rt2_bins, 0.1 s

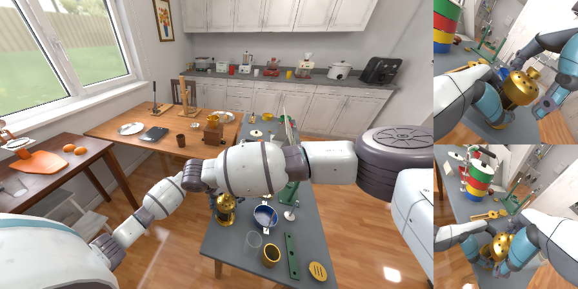R 529 197 128, -1 -1 -100, 77 -64 0, 100, tips 22 -3 154, 30 118 155, 6 118 154. L 534 197 51, -60 -68 -42, -75 66 0, 49, tips 22 -21 153, 30 -89 154, 6 -91 154. Base. Camera 191 44 699, 70 41 -59, 51 -86 0

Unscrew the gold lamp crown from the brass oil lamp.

0 128 128 128 128 126 123 75 128 130 128 128 126 128 128 125 128 128 128 128 128 128 128 181 128 128 128 128 128 128 128 128 128 128 128 128
